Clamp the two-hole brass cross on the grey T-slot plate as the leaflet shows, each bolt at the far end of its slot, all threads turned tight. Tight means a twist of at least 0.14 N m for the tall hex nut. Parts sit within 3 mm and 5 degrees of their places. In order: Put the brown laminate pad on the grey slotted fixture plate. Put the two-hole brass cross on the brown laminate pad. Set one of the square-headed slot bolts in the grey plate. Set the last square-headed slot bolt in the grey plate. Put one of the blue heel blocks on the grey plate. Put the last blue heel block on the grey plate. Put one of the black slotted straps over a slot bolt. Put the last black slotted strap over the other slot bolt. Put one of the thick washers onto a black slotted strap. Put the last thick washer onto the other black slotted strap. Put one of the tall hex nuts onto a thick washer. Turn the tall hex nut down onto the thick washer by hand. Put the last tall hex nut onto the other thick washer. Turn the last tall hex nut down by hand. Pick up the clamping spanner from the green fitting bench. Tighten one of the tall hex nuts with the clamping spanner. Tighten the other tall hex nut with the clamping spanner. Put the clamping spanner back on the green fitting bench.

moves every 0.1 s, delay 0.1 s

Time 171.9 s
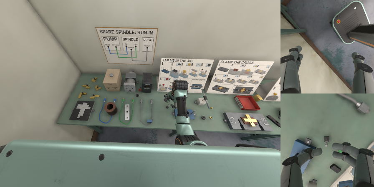C557 R560670335500600500452500588023t500480629i512519630m488520631e557627257 L418694251500600500574500433126t500575645i512426647m488426647e396592188

hold
hold
R501499498
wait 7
R501499499
R502501499499501501500
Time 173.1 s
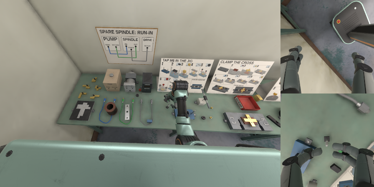C557 R560670335500600500452500588023t500480629i512519630m488520631e557627257 L418694251500600500574500433126t500575645i512426647m488426647e396592188

R501503499
R500504499500500500500
R500505499
R500505499
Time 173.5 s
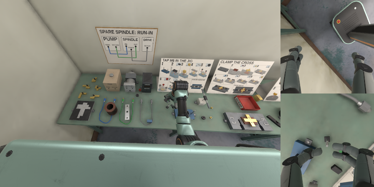C557 R560671335500600499453501588023t500480629i512519630m488520631e557627257 L418694251500600500574500433126t500575645i512426647m488426647e396592188

R501505499
R501505499
R501505499
R500505499
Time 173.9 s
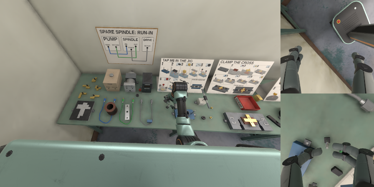C557 R560674335500600499453500588023t500480629i512519630m488520631e557627257 L418694251500600500574500433126t500575645i512426647m488426647e396592188

R500505499
R500504499
R500504499
R501505499
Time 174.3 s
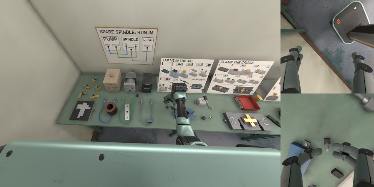C557 R560676335500600499453501588023t500480629i512519630m488520631e557627256 L418694251500600500574500433126t500575645i512426647m488426647e396592188

R501505499
R501504499
R500503500
R500502500
